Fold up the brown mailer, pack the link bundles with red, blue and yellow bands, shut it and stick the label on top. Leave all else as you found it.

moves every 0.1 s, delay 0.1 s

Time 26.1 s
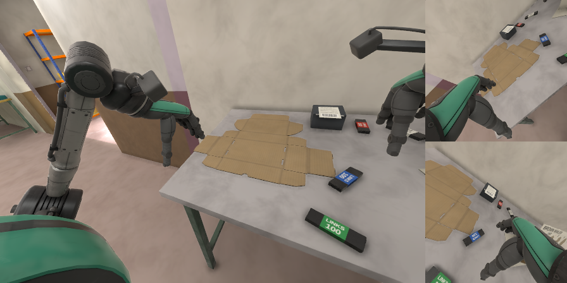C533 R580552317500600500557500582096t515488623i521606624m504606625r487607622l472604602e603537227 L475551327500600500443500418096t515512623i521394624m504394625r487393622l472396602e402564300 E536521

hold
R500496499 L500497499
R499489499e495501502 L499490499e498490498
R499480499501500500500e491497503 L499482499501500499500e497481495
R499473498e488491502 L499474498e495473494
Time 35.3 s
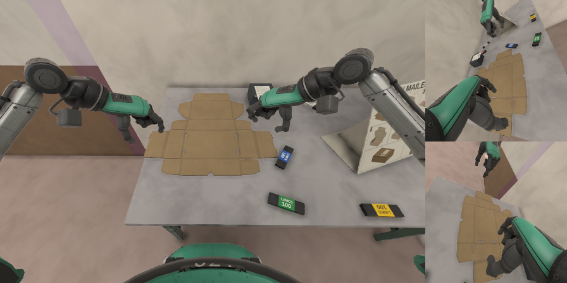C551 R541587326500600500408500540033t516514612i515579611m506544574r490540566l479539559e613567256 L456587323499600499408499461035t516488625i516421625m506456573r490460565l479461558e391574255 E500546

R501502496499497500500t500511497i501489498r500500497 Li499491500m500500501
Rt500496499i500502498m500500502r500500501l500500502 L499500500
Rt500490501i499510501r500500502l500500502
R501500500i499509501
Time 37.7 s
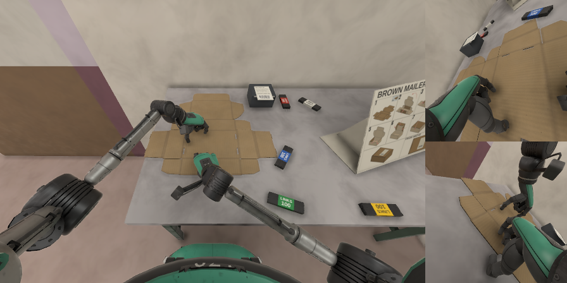C551 R490635320499598517465484592032t515515608i516579609m506544574r490540566l478539560e572602246 L482630363500600501418501442049t515498624i515412624m506456574r490460566l479461560e424585276 E500546

R501503504 Li501497500
R501503507
R501503512t501499501 Lt498496499i501497500
R501502515 Lt498495499
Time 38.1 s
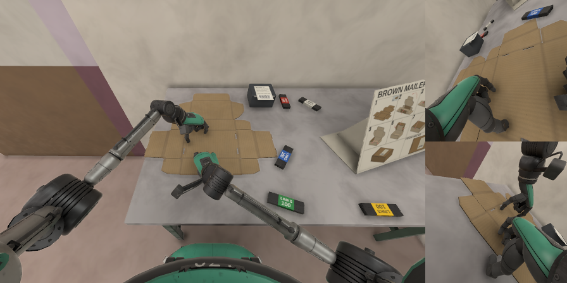C551 R490635321499599517465484592032t516514608i516579609m506544574r490540566l478539560e572602247 L482630363500600501419500442049t515497623i515411624m506456574r490460566l479461560e424585276 E500546

R501500513 L499516500
R501496508 Lt497495500
R501494501
R500495492t499501500 Lt496495500
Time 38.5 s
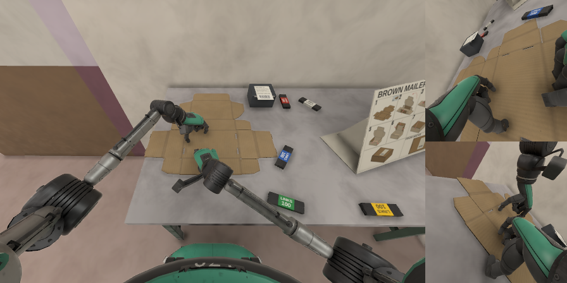C551 R491634324499599517465484592034t517513609i516579609m506544574r490540566l478539560e571602249 L482630363500600501419500442048t515497623i515411624m506456574r490460566l479461560e424585276 E500546

R500502489t499501500
R500509493
R500510504 Lt498494499
R500506515t500500499
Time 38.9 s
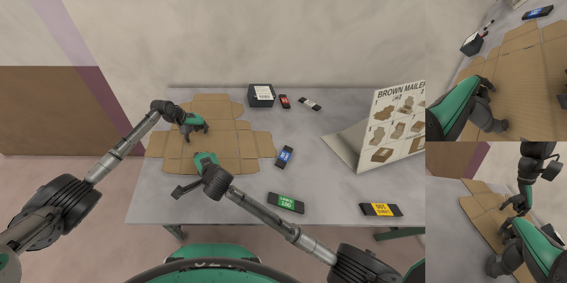C551 R491635320499598518465483592032t516514609i516579609m506544574r490540566l478539560e572602246 L482630363500600501419500442049t515497623i515411624m506456574r490460566l479461560e424585276 E500546

R501502518
R501498512500500500500 Li501498501
R501494505502500501500 Lt497494500
R501491503505500502500t499501500
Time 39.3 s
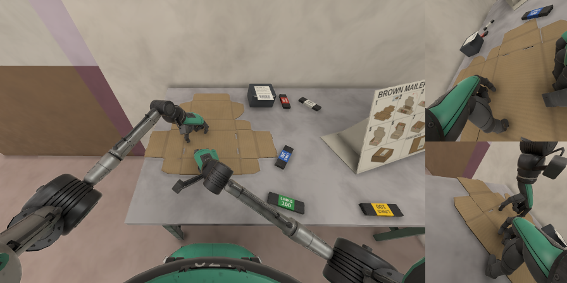C551 R491634324499598517465484592033t516513608i516579609m506544574r490540566l478539560e571602248 L482630363500600501418501442048t515496623i515411624m506456574r490460566l479461560e424585276 E500546

R501489503508500503500e510499496 Lt497495500
R501487503512499504500t498502500 Li500497500
R501485504514499505500
R501483505516499506500
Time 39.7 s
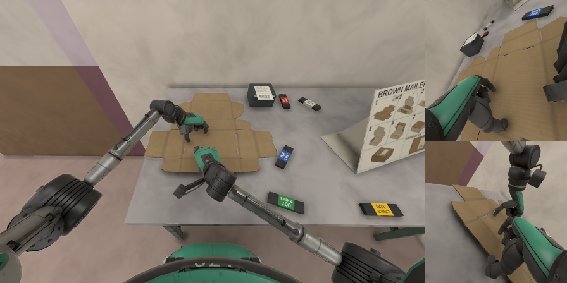C551 R491630324495595531466470589034t517513609i516579609m506544574r490540566l478539560e574601246 L482630363500600501419501442047t515495623i515411625m506456574r490460566l479461560e424585276 E500546

R501481508516499506500t498503498 L499516499t497496500
R501480511517499506500t498504498
R502482514516499506500
R502484518515500506500t498504498 Li501497500
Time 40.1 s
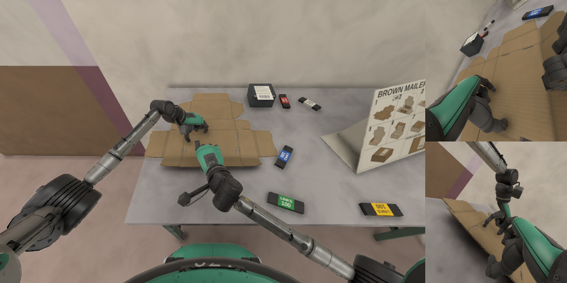C551 R491620328485583553468445577033t516513609i516579609m506544574r490540566l478539560e579601240 L482630363500600501419501442047t514495623i514410624m506456574r490460566l479461560e424585276 E500546

R502488523510504505500 Lt498497501
R503493528503511505500
R505498530497516504500t498502499 Lt498498501
R506502530495519502500e468505510
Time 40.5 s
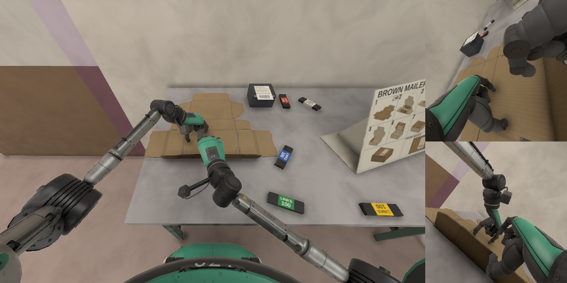C551 R492616337487578561482438576031t516516607i516579609m506544574r490540566l478539560e572603240 L482630363500600501419500442047t514495624i514410624m506456574r490460566l479461560e424585276 E500546

R507505530495519500500t498501500e470502516
R508508531494518500500e475499523
R508513531494516500500t498500501e478497525
R507516530494513500500t498499501e479497522 Lt498498500i502498499
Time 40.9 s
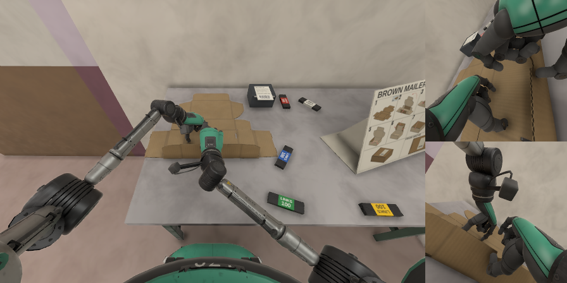C551 R495618347500582557502443582030t515517607i516579609m506544574r490540566l478539560e561603248 L482630363500600501419500442047t514495624i515410624m506456574r490460566l479461560e424585277 E500546

R506516523495509500500t498498502
R503510513497505500500
Lt498498500
Rt500498502 Li500499501
